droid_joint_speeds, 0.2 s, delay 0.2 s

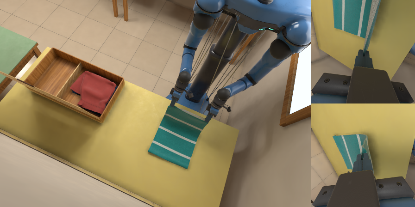R joints -8 -23 132 -5 -80 99, 398 -190 178, 51 -2 -86, -86 2 -51, 5. L joints -34 -14 126 -16 -86 -60, 406 67 178, 51 -1 -86, -86 2 -51, 3. Torso joints 802. Base. Camera 957 -205 1403, -39 -7 -92, -38 92 9

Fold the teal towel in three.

[-0.01, -0.01, 0.01, -0.01, 0.00, 0.01, 1.00, -0.01, -0.01, 0.01, 0.00, 0.00, 0.01, 1.00, 0.000, 0.000, 0.000, 0.00]
